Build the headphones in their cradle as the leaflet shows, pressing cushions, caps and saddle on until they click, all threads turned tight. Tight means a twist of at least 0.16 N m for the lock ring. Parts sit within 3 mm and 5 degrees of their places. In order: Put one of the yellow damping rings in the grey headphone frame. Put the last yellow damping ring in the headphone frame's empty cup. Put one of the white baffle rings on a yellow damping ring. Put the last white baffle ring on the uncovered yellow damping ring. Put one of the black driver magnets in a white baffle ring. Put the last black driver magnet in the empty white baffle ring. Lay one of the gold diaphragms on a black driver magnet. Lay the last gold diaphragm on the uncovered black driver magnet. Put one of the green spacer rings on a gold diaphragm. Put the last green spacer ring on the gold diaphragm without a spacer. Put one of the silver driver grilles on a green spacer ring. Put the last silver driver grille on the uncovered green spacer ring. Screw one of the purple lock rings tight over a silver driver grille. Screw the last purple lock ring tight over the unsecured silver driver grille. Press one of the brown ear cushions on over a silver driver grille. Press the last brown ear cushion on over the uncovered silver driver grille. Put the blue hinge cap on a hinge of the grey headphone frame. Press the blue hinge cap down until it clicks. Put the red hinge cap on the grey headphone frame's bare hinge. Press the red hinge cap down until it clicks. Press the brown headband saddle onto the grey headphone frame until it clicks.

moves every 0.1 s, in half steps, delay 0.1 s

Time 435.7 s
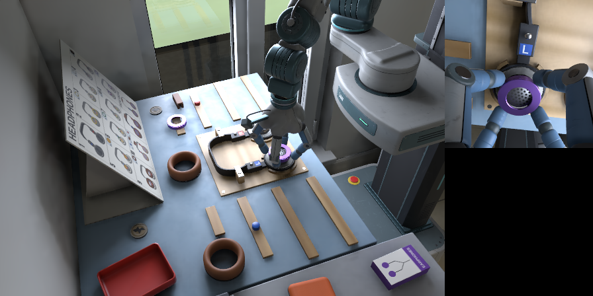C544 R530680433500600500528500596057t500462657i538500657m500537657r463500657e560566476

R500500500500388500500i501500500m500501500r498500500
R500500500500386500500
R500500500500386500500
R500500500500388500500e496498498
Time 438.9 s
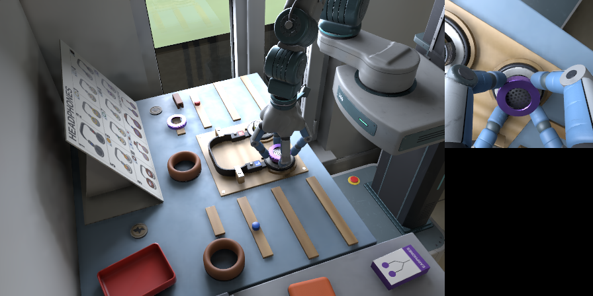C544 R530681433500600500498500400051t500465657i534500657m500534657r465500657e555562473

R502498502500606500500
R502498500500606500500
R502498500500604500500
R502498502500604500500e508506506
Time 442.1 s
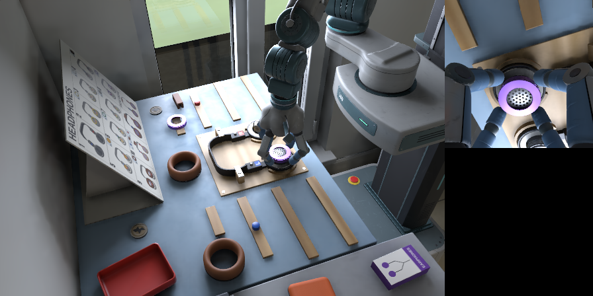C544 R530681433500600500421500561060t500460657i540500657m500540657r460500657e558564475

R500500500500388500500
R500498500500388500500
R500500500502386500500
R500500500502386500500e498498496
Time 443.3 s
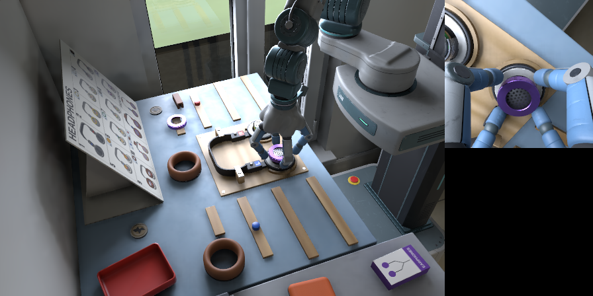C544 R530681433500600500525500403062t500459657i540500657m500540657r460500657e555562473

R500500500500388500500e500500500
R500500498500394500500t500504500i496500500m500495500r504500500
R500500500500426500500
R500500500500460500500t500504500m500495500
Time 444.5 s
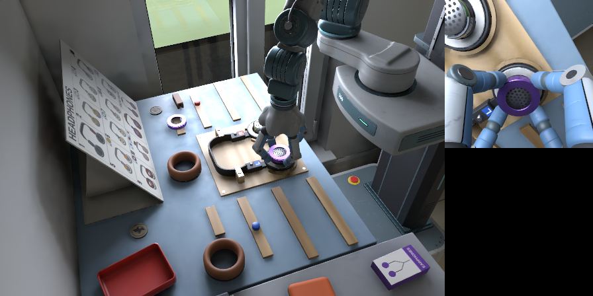C544 R530681433500600501536500407051t500465657i535500657m500534657r465500657e555562473

R502498502500606500500
R502498502500604500500
R502498502500604500500
R502498502500604500500e508506506
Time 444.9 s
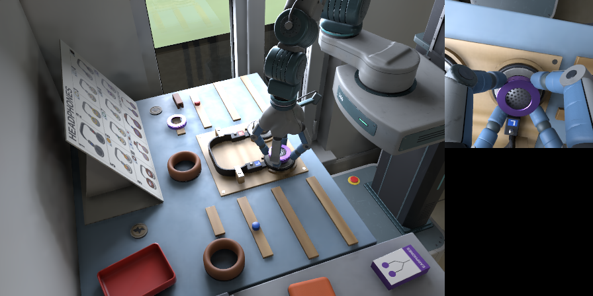C544 R530681433500600500461500408050t500465657i534500657m500534657r465500657e556562473

R502498500500606500500
R502498500500606500500
R502498500500604500500
R502498500500604500500
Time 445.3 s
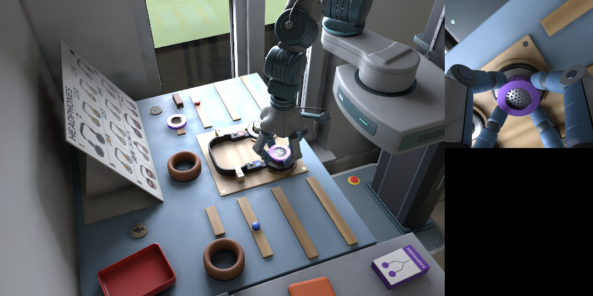C544 R530681433500600500408500461050t500465657i534500657m500534657r465500657e557563474

R502498500500604500500e506504504
R502498500500604500500
R502498500500604500500
R502498500498604500500e508506506
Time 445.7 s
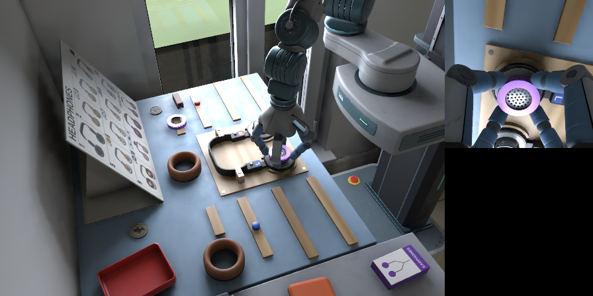C544 R530681433500600500407500536050t500465657i535500657m500534657r465500657e557564474

R502498500498604500500
R502498500500606500500
R502498500500606500500
R502498500500604500500
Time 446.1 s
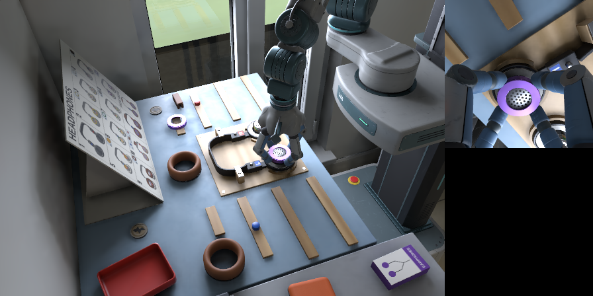C544 R530681433500600500458500591050t500465657i535500657m500534657r465500657e558565475

R502498500500604500500e510508504
R502498500500598500500
R502498500500562500500
R502498500500524500500
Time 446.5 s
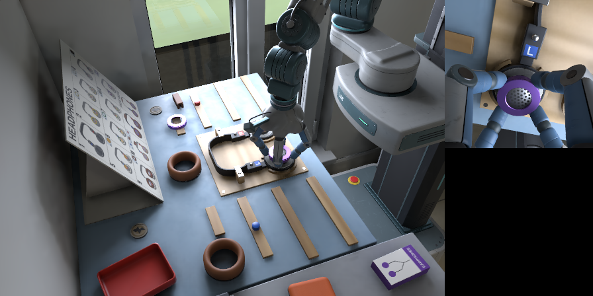C544 R530681433500600500527500596050t500465657i535500657m500534657r465500657e560566476

hold
hold
R502498500500500500500t500507498i488500496m499487496r513500496
R502498500500504500500t500502500i496500499m500496499r504500499
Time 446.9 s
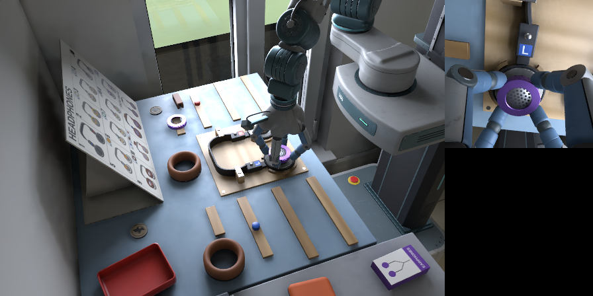C544 R530681433500600500532500595050t500465657i535500657m500534657r465500657e560566476

Rt500499500i501500500m500501500r499500500
R500500498500494500500t500497500i503500500m500503500r497500500
R500500500500456500500m500503500r497500500
R500500500500416500500
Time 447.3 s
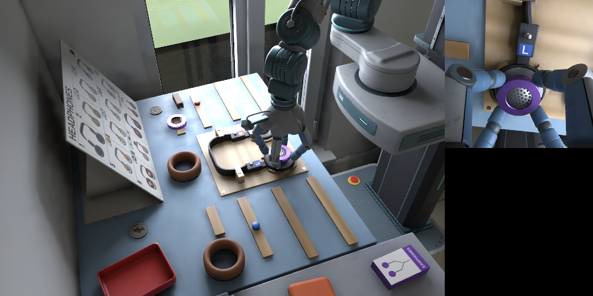C544 R530681433500600500529500596056t500462657i538500657m500537657r463500657e560566476

R500500500500394500500
R500500500500390498500e494500498
R500500500500392498500i501500500m500502500r499500500
R500500500500392500500
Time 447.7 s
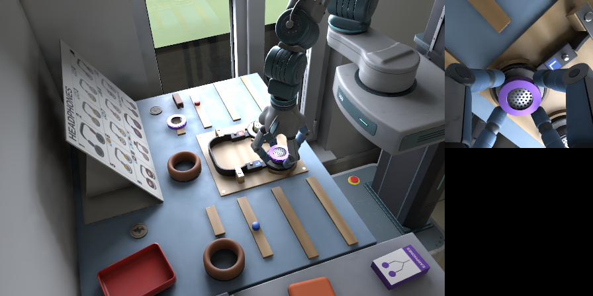C544 R530681433500600500456500590058t500461657i539500657m500538657r462500657e559565475

R500500500500392500500t500499500r499500500
R500498500500392500500r499500500
R500500500500392500500i501500500r499500500
R498500500500392500500t500499500e498500498
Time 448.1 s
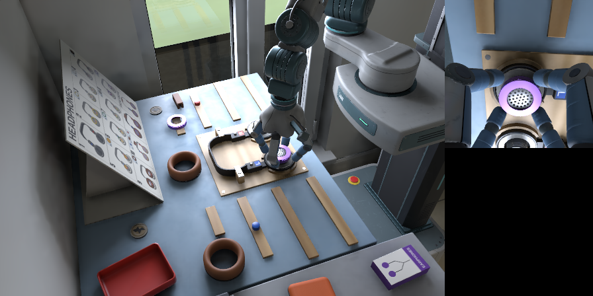C544 R530681433500600500405500531060t500460657i539500657m500540657r461500657e558564475

R500500500500390500500r499500500
R500498500500390500500m500501500
R500500500500392500500
R500500500500392500500
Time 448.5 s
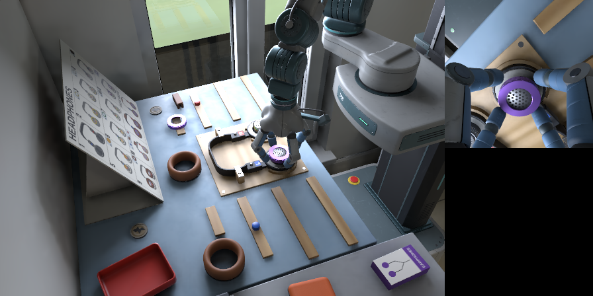C544 R530681433500600500411500454062t500460657i540500657m500540658r460500657e557563474

R502500500500392500500e498500498
R500500498500392500500
R500500500502392500500
R498500500502392500500
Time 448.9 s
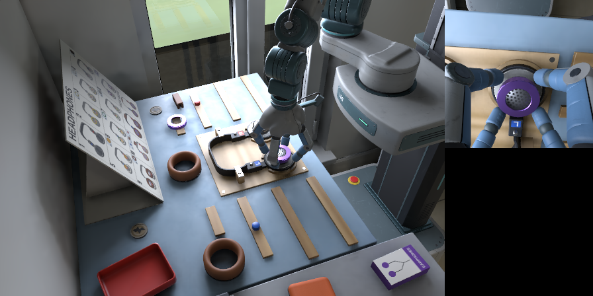C544 R530681433500600500470500404062t500460657i540500657m500541658r460500657e556563474

R500500500500392500500
R500500500500392500500e502502500
R500500502500392500500
R500500502500392500500
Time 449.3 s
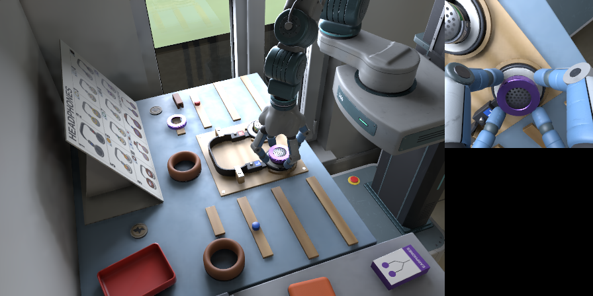C544 R530681433500600500547500412062t500460657i540500657m500541658r460500657e555562473

R500500498500392500500
R500500500500398500500t500504500i496500500m500495500r505500500
R500498500500428500500
R500500500500462500500t500504500i496500500m500495500r505500500
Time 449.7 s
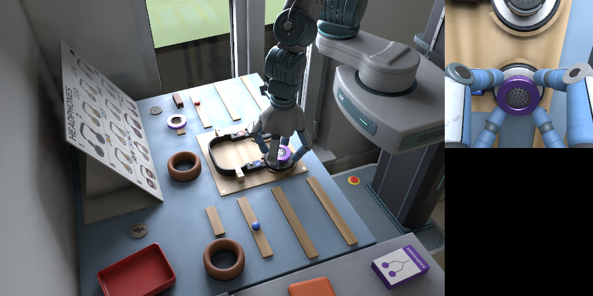C544 R530681433500600500595500467058t500462657i539500657m500539658r462500657e554561473

R500500500500486500500t500504500i496500500m500495500r504500500
R502500500500502500500t500501500i498500500m500497499r503500499
R500500500500542500500t500506498i491500497m500490497r510500497
R500500500500582500500t500510496i484500494m500483494r517500494e506508504
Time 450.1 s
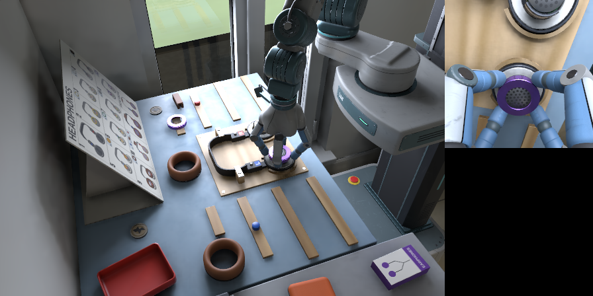C544 R530681433500600500596500473053t500463657i536500657m500535658r464500658e554561472

R500500500500602500500t500512496i482500493m500482493r519500493
R502500500500606502500i483500494
R500500500502606500500
R500500502500606500500
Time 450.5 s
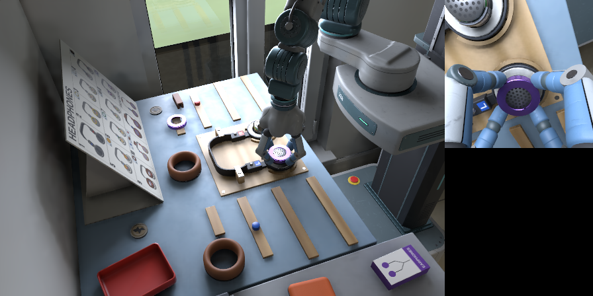C544 R530681433499600500554500416050t500465657i535500657m500534657r465500657e555562473

R500500502500606500500
R502500502500606500500e506508504
R502500500500606500500
R502498502500606500500
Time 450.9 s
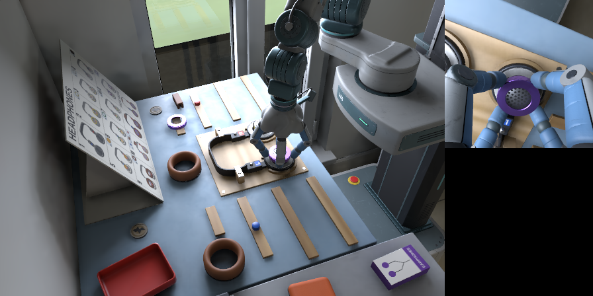C544 R530682433500600500480500402051t500465657i535500657m500534657r465500657e556562473

R502500500500606498500
R502500500500606498500
R502500502500606500500
R502500500500604500500e508506506
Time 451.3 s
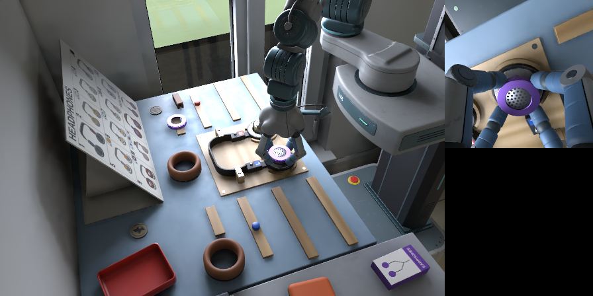C544 R530682433500600500417500445050t500465657i535500657m500534657r465500657e556563474

R502500500500604500500
R502500500500606500500
R502500500500606500500
R502500500500606500500
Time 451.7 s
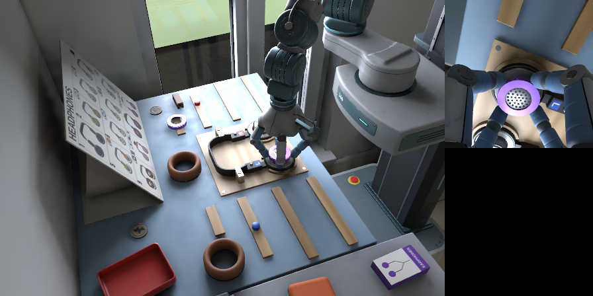C544 R529682433500600500402500518050t500465657i535500657m500534657r465500657e557564474

R502500500500604500500e510508506
R502500500500604500500
R502500500500606500500
R502500500500602500500
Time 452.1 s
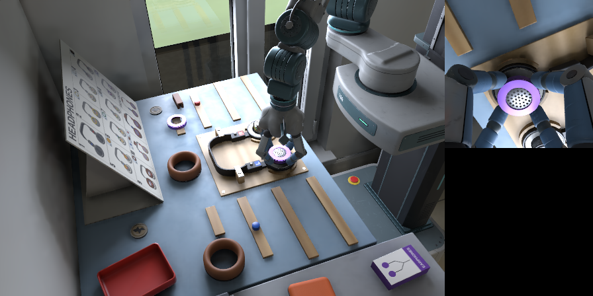C544 R530682433500600500442500581050t500465657i535500657m500534657r465500657e558565475

R502500500500576500500
R502500500500548500500
R502500500500534500500
R502500500500532500500
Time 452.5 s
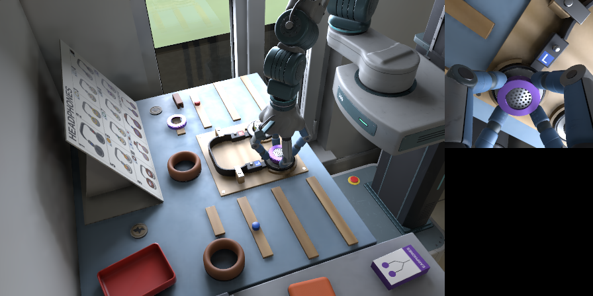C544 R530682433500600500488500599050t500465657i535500657m500534657r465500657e559566475

R502500500500532500500
R502500500500530500500
R502498500500518500500
R502498500500508500500
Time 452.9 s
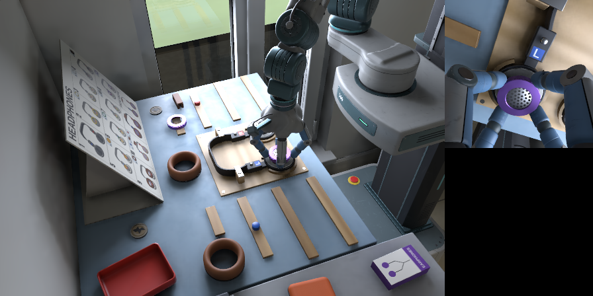C544 R530682433500600500509500600050t500465657i535500657m500534657r465500657e559566475

hold
hold
R500500500500500500500
hold
hold
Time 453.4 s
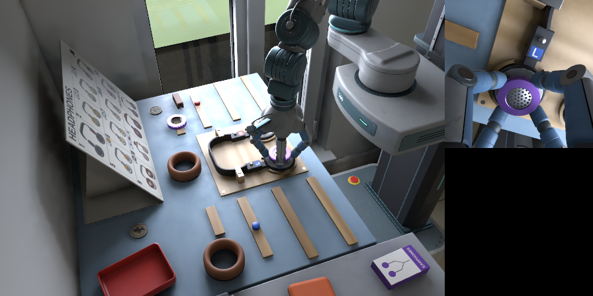C544 R530682433500600500510500600050t500465657i535500657m500534657r466500657e559566475

hold
Rt500509497i486499495m500486495r515499495
Rt500504499i494500498m500494498r506500498
Rt500499500i501500500m500501500r499500500
Rt500497500i503500500m500503500r497500500
Rt500496500i504500500m500504500r496500500
hold
Rm500503500r497500500
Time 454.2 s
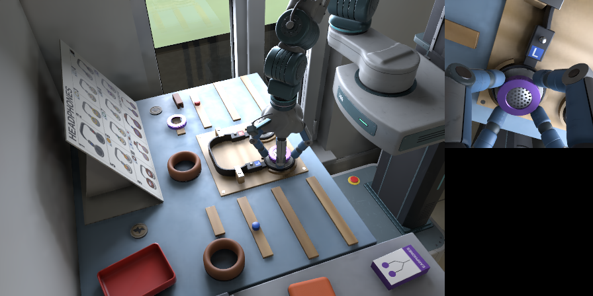C544 R530682433500600500510500599058t500461657i539500657m500538657r462500657e559566475

Rt500499500i502500500m500503500r497500500
hold
Rt500499500
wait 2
R500474500
R494452504500496500500t500497500i503500500m500503500r497500500
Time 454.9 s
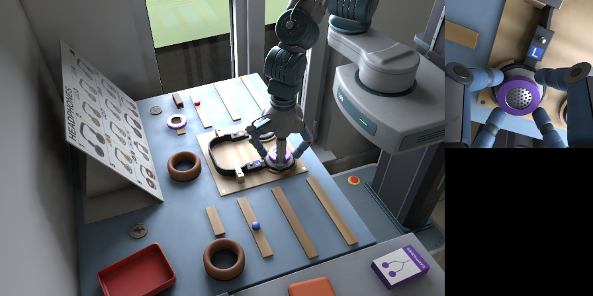C544 R530681433500600500510500599063t500459657i541500657m500541657r459500657e559566475

R476454515500476500500
R453472527500450500500
R433486537500426500500
R421494546500410500500
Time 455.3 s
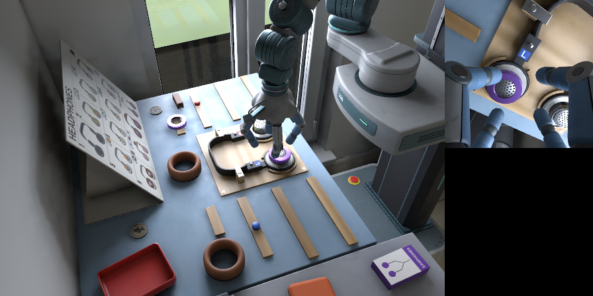C544 R523673437500600500486500599069t500456657i544500657m500544657r456500657e559562480

R417500550500402500500
R415502550500402500500e462514517
R415500550500402500500e462522517
R417500552502400500500
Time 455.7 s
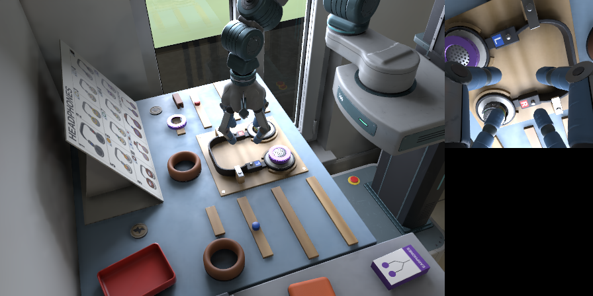C544 R505673448500600499425501566069t500456657i544500657m500544657r456500657e551564484

R417500550500400500500
R415500546500400502500
R415500550500402502500
R417500550500402502500
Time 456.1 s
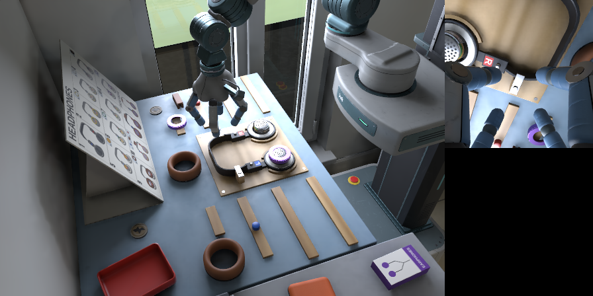C544 R488673458501600500400501500069t500456657i544500657m500544657r456500657e542568487

R417500550500402500500
R417500548500400502500e454536515
R417504546500400502500
R421508548500408502500
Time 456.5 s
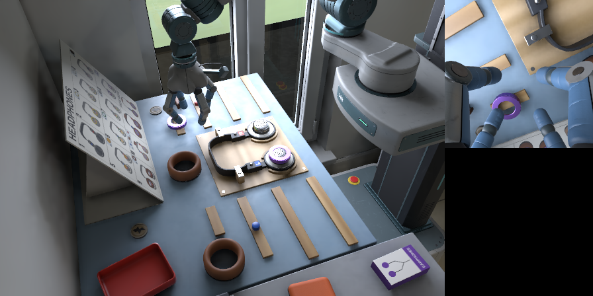C544 R470673469501600499425500434069t500456657i544500657m500544657r456500657e531574490

R439522535502436502500
R462532521502468502500
R484524508
hold
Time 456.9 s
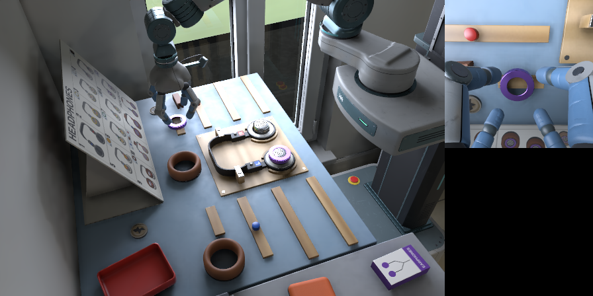C544 R459677476501600500457501410069t500456657i544500657m500544657r456500657e522581492

hold
hold
hold
R500522500
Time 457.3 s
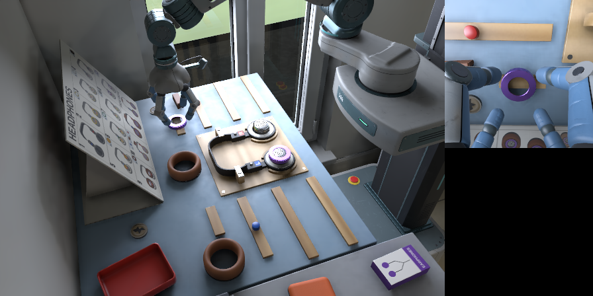C544 R459678476500600500456500410069t500456657i544500657m500544657r456500657e522582492

R500542500
R498544500
R500532500
R500516500
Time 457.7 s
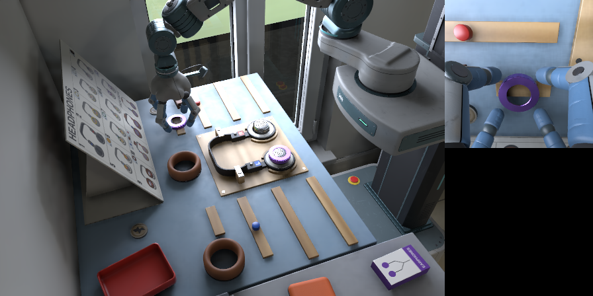C544 R458685476500600500456501410069t500456657i544500657m500544657r456500657e520585491

hold
hold
Rt500505500i495500500m500494500r506500500
Rt500511500i489500500m500488500r512500500
Rt500505500i496500500m500496500r504500500
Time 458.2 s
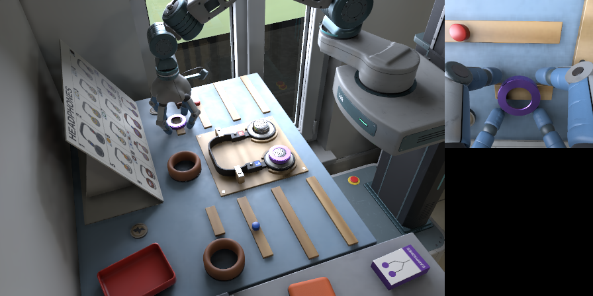C544 R458687476500600500456500410064t500459657i542500657m500542657r458500657e519586491

Rt500503500i494500499m500494499r506500499
Rt500506498i489500497m500488496r512500496
Rt500512496i481500494m500481493r519500493
Ri483500494m500483494
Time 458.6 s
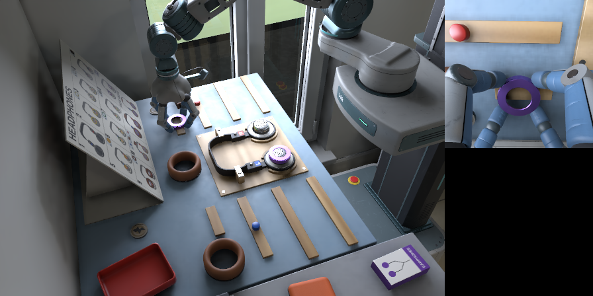C544 R458687476500600500456500410052t500464657i536500657m500535657r465500657e519586491

hold
hold
R500476500r516500494
R504452498500498500500e520482506
R516438496500488500500e532472509
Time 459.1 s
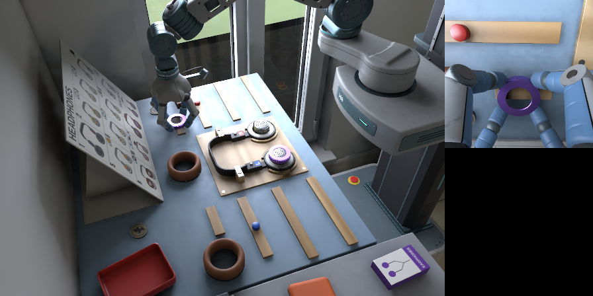C544 R458685476500600500456500410051t500465656i535500657m500535657r465500657e519585491

R534440493500476500500e536460505
R556458487500450500500e550456505
R574480484500424498500
R584494484500410498500
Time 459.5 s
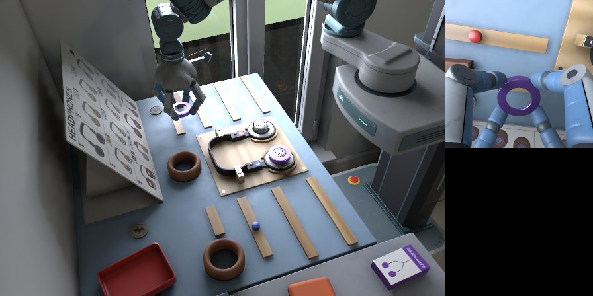C544 R465674474499600500475500403051t500465656i535500657m500535657r465500657e528577492

R584498482500408498500
R584500482500408498500
R584500482500408498500
R584500482500408500500e558476501
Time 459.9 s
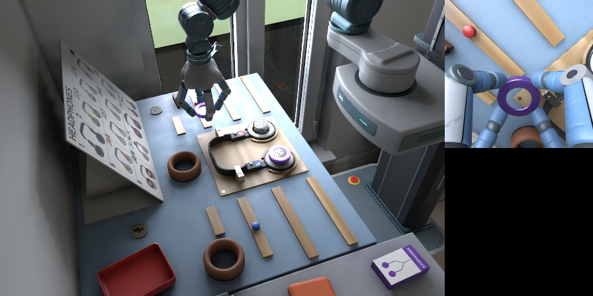C544 R483673470500600500540501408051t500465656i535500657m500535657r465500657e540570493

R586498482500408500500e562478503
R586498484500408498500
R584500482500408498500
R584502482500410498500
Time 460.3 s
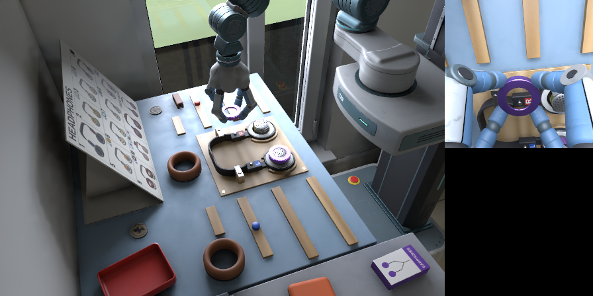C544 R501673467499600500588501453051t500465656i535500657m500535657r465500657e552564493

R582506484500414498500
R564516487500440498500
R540524491500470498500
R520518496500490498500
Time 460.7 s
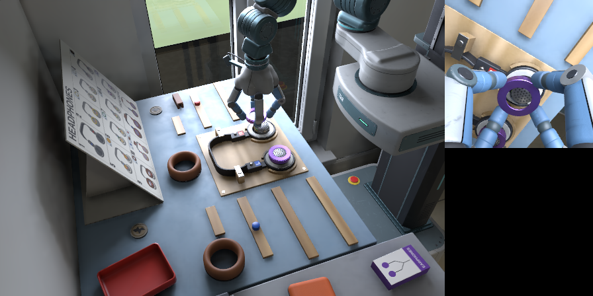C544 R517674463499600500600501509051t500465656i535500657m500535657r465500657e561560493

hold
R500500500500500500500
hold
hold
R500506500
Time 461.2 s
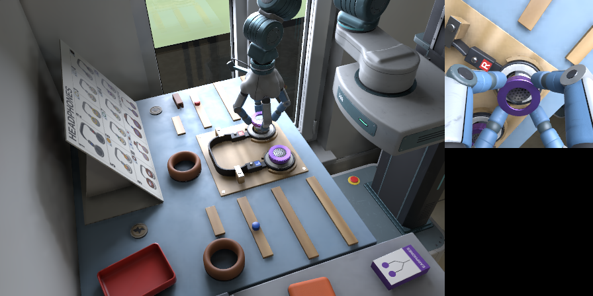C544 R520677463500600500599500514051t500465656i535500657m500535657r465500657e561560492

R500514500
R500518500
R498514500500508500500
R500508500500544500500e502510498
